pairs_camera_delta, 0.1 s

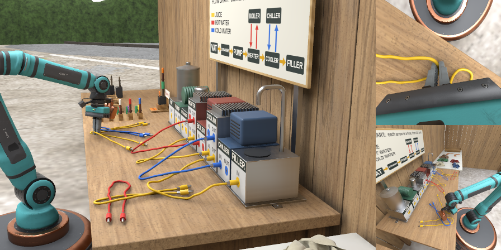R -425 34 1996, -6 99 11, -86 -11 50, 6. Base. Camera 536, -1 -97 -24

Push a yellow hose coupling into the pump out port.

position x=-15 y=-5 z=+20 rotation rx=+0.4 ry=+0.0 rz=+0.3 grip=-1 | base forward=+0 left=+0 turn_left=+0.0
